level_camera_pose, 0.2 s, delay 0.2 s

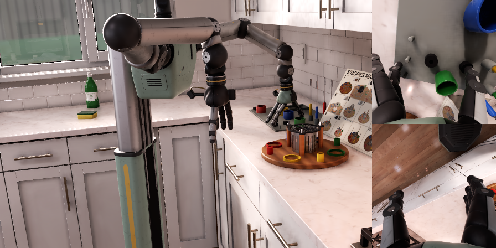R 76 380 1330, 0 100 0, 30 0 95, 126, tips 0 -75 145, 23 74 147, 0 74 147, -23 74 147. L 442 540 2000, 6 100 2, 92 -7 39, 126, tips 0 75 145, 23 -103 129, 0 -74 147, -23 -102 129. Base. Camera 573, -2 26 97, 100 7 0
R519595583500600500530500595126t500500500i500500500m500500500r500500500 L611635750506600502592493539126t500500500i500500500m500500500r500500500 B500500500

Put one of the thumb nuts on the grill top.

L607636751505600502592495539117t500495502
